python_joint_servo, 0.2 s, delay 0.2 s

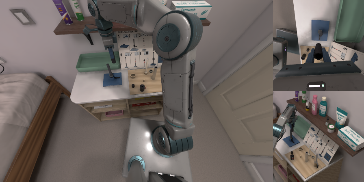R joints -19 28 37 75 -17 82 -57, 461 367 946, 1 0 -100, 93 37 1, 25. Torso joints 307. Camera -8 159 1304, 53 6 -84, 12 -99 0
arm.servo_j([-0.327, 0.486, 0.643, 1.308, -0.292, 1.434, -1.001])
arm.gripper.move(0.025)
torso.move(0.307)

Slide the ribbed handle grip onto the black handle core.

arm.servo_j([-0.452, 0.580, 0.632, 1.115, -0.336, 1.533, -0.941])
arm.gripper.move(0.000)
